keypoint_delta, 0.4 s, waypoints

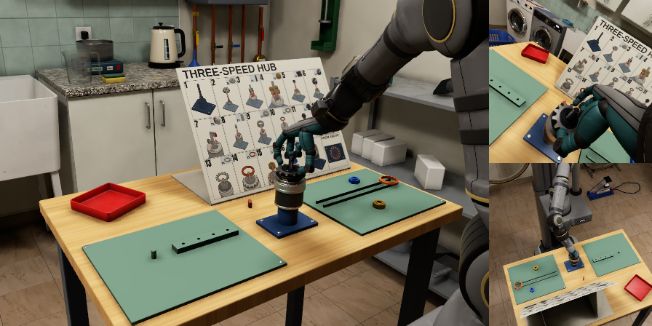R 92 312 789, -20 96 -19, -57 4 82, 31, tips 13 10 93, 13 69 92, 5 38 53. Base. Camera 422, 1 36 93, 100 -3 0

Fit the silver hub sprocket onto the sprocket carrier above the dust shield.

R500504500492501512510500487t500515496i502485496m500500501 B500500500
